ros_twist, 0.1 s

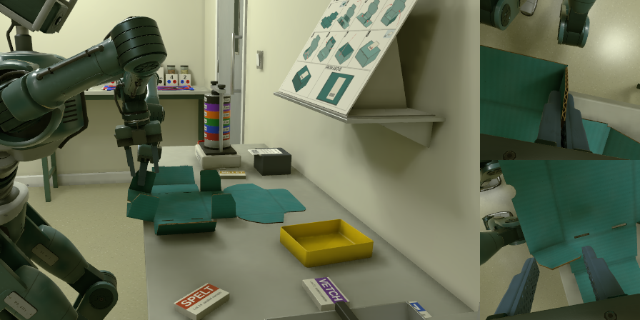R 308 -83 138, 12 0 -99, 99 -1 12, 50. L 299 113 47, -18 0 -98, 1 100 0, 2. Base. Camera 289 -1225 464, 22 94 -26, 97 -23 2

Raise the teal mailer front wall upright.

right_twist: {linear: {x: -0.018, y: 0.005, z: -0.036}, angular: {x: 0.01, y: -0.09, z: 0.01}}
right_gripper: {position: 0.050}
left_twist: {linear: {x: 0.037, y: -0.005, z: 0.017}, angular: {x: -0.01, y: 0.63, z: -0.05}}
left_gripper: {position: 0.000}
cmd_vel: {linear: {x: 0.000, y: 0.000}, angular: {z: 0.00}}
